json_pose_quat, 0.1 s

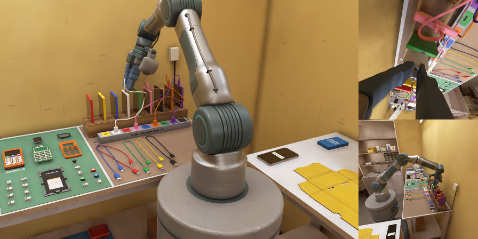R 630 257 179, -19 35 -92, -90 -44 2, 10. Base. Camera -764 212 622, 91 -11 -39, -11 -99 3
{"arm": {"position": [0.630, 0.257, 0.179], "rotation": [0.099, -0.829, 0.521, 0.178], "gripper": 0.010}, "base": [0.000, 0.000, 0.000]}

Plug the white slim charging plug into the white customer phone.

{"arm": {"position": [0.629, 0.256, 0.174], "gripper": 0.001}}
